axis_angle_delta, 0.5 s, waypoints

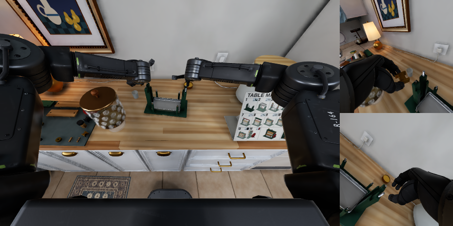R 649 -99 266, 19 -7 -98, 98 -8 20, 20, tips 13 23 105, 20 56 105, 5 56 106, -9 34 55, -18 33 50. L 644 168 269, 45 -13 -88, -40 -91 -7, 22, tips 13 -22 104, 19 -56 105, 5 -57 105, -9 -36 47, -18 -35 43. Base. Head 0 52. Camera 131 0 658, 61 0 -79, 0 -100 0

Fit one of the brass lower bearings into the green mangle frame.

right position: 0.0 -5.1 1.3; rotation: 0.00 0.46 0.89 2.9; thumb: 0.0 0.0 0.0; index: 0.0 0.1 0.0; ring: 0.0 0.0 0.0; little: 0.0 0.0 0.0
left position: 6.4 -2.3 -4.5; rotation: -0.29 -0.16 0.94 16.5; gripper: 0.7; thumb: 0.1 -1.4 -0.4; index: -0.1 0.7 -0.2; middle: 0.0 0.7 -0.3; ring: 0.0 0.0 0.0; little: 0.0 0.0 0.0
base: 0.0 0.0 0.0
